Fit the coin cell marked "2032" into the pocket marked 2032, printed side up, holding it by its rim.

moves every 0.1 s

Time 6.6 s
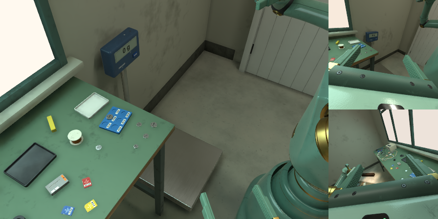C548 R544580418422507438439512578110e613622501 L532633316479506598597510520110e612655272

hold
L495503504500498499500
L486508510500495498500
L476513518499492496500
R501499500 L466517525499489494496
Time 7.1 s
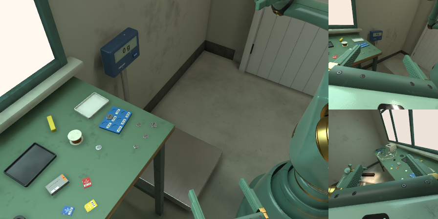C548 R544580418422507438439512578110e613622501 L524638322471508595596506528106e610657273

R501499500 L461518529498487494500
L460517529497487494490
L459516529497487494500
L459514529496487493491
L459514530495486493500
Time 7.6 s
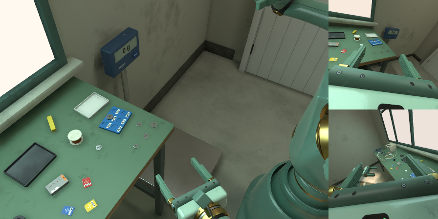C548 R544580418422507438439512578110e613622501 L502647338452519586587497549087e597661274

L459514530494486492490
L459514529493486492500
L459514529492486492491e451487497
L461513529492487491500e447489505
L462513528491487491493e444489511
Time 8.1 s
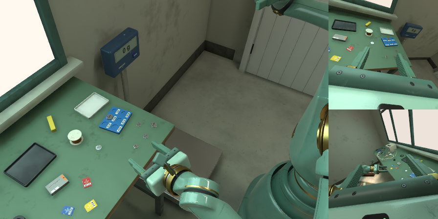C548 R544580418422507438439512578110e613622501 L481654354438538569572493569061e573655272

L463513527490487490500
L466513525491488490492
L468513523491488490500
L469513522490488490493
L469513521490489489500
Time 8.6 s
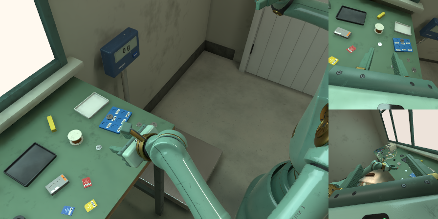C548 R544580418422507438439512578110e613622501 L463662367435560546554494584046e545649285

L470515522490489489500
L473517522490490489500e464493546
L475518521490490488500e467487544
L479519517492492490500e475486537
L483520514495494494500e484492528
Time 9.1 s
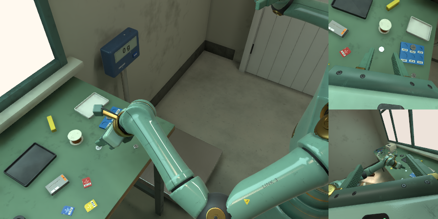C548 R544580418422507438439512578110e613622501 L449672377442578525539499592046e528645308

L490517508498497497500e492497517
L496514504499499499500e497500507
L499508502e499500502
hold
hold
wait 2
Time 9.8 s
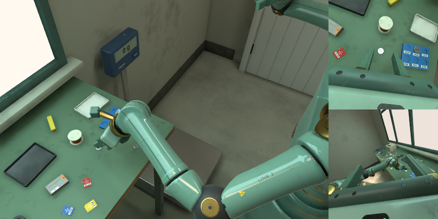C548 R544580418422507438439512578110e613622501 L447677379443579523537500593046e526644312

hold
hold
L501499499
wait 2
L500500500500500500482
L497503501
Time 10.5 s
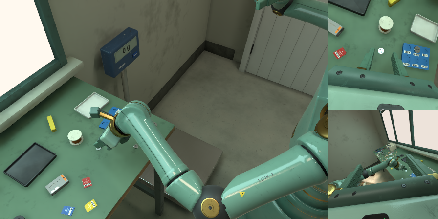C548 R544580418422507438439512578110e613622501 L447677378443579523537500593030e526644312

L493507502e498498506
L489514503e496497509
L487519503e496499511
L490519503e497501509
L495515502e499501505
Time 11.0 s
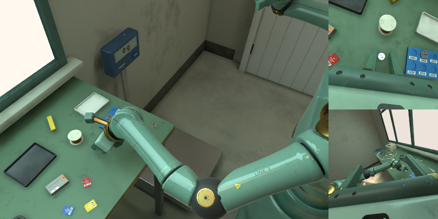C548 R544580418422507438439512578110e613622501 L441686380443579523537500593028e524644317

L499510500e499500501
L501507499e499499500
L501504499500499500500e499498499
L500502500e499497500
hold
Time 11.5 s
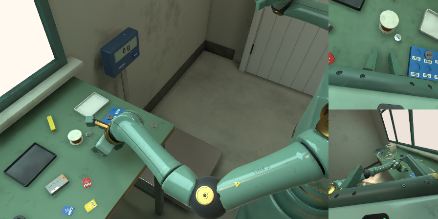C548 R544580418422507438439512578110e613622501 L441689380442579522536500593028e524643317

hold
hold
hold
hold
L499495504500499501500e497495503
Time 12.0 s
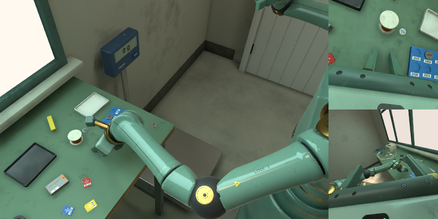C548 R544580418422507438439512578110e613622501 L441689380442579522536500593028e524643317

L497491510500497502500e494490507
L493489518501493504500e491489516
L490491524502489505500e491490526
L488495527502488506500e491490534
L486499526501489506500e493488537
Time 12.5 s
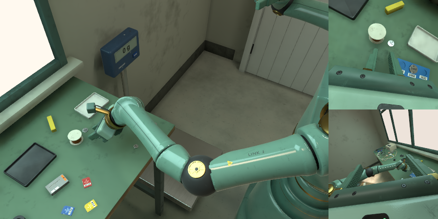C548 R544580418422507438439512578110e613622501 L436685391433573514520500598028e520638327

L486502521501490506500e495490536
L487503515501493505497e498494531
L491504509501496502497e500497522
L494504504e500498514
hold
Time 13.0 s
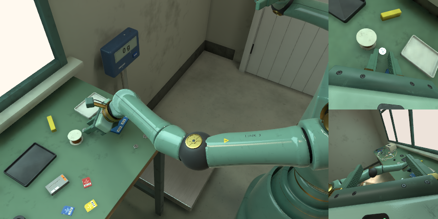C548 R544580418422507438439512578110e613622501 L430687397429570508511500599025e519635342

L499500500
hold
hold
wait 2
L497501500
L494503500
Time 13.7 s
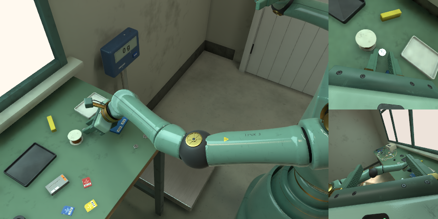C548 R544580418422507438439512578110e613622501 L429688397429570508512500599025e519635343

L493503500e500497511
L494502500e500495510
L496500500e500496508
L497499500e500497505
hold
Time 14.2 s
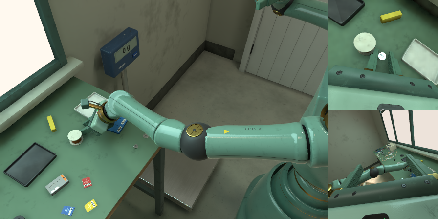C548 R544580418422507438439512578110e613622501 L426689397429569508511500599025e519633347

hold
hold
L501499499499500500493
hold
hold
L500500500500500500497
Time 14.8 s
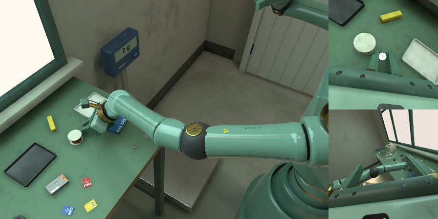C548 R544580418422507438439512578110e613622501 L426689397429570508511501599019e519633348

hold
hold
hold
hold
L507492503
L515484507500502501500e493486482
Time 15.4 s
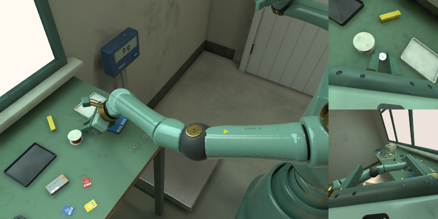C548 R544580418422507438439512578110e613622501 L428687398429570508512501599019e519632347

L527480514501508501500e491478473
L540483521500515500500e493480469
L547489525500518499500e496487473
L546494526500518499500
L543498526500517499500
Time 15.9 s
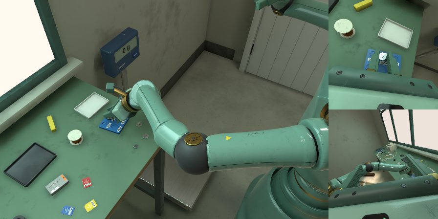C548 R544580418422507438439512578110e613622501 L449681410433569527538501592019e516624333

L537504522500515499500
L526509515
L516510509501503500500
L508507505
L503503501500501500500
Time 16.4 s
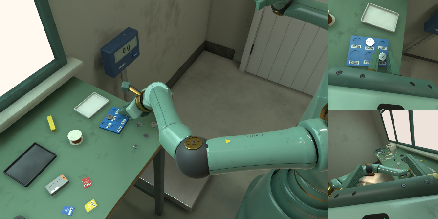C548 R544580418422507438439512578110e613622501 L459685416436569534548500588019e516627332

hold
hold
L500499500
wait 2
L500501500
L500503500501500501500
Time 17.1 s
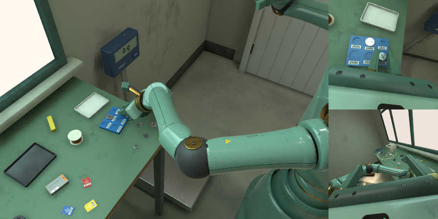C548 R544580418422507438439512578110e613622501 L459686416437569534548500588019e516627332

L500504500
hold
L500501500
L501501500
L501501500
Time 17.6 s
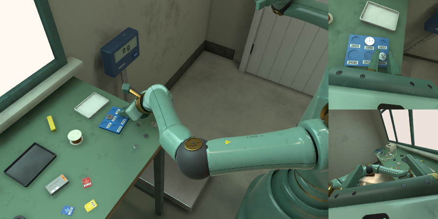C548 R544580418422507438439512578110e613622501 L459687416436569535548500588019e517628333

hold
L500500500
hold
hold
L500500499500500500505
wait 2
